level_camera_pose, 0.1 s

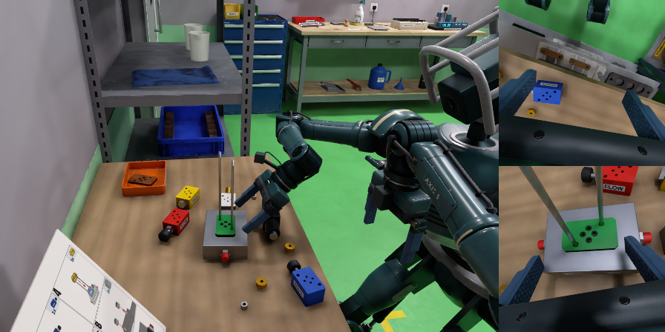R 4 559 771, -71 69 -14, -19 1 98, 103. L 284 459 575, 0 100 0, 30 0 -95, 110. Base. Camera 646, 2 48 88, 100 -3 0
R501640443429569486481501598103 L571615394500600500530500405110 B500500500

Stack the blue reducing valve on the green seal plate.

R505638441431568474466501594103
